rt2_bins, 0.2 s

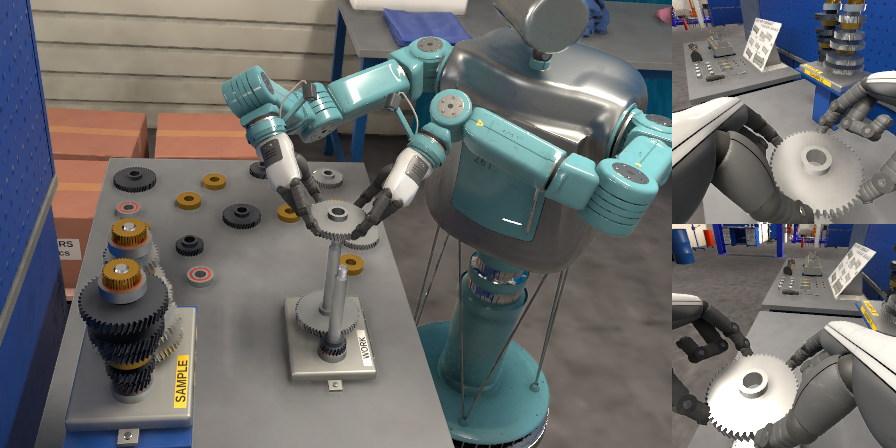R 634 -101 253, -35 53 -77, 83 55 0, 49, tips 8 3 124, 12 90 125, 6 45 63. L 601 -51 253, 37 -51 -77, -81 -59 0, 49, tips 9 -3 124, 12 -89 125, 6 -45 62. Base. Camera 1396 453 879, -68 -46 -57, -61 78 10

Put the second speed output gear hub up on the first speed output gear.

0 128 128 128 128 128 128 164 128 128 128 128 128 128 128 128 128 128 128 128 128 128 128 165 128 128 128 128 128 128 128 128 128 128 128 128
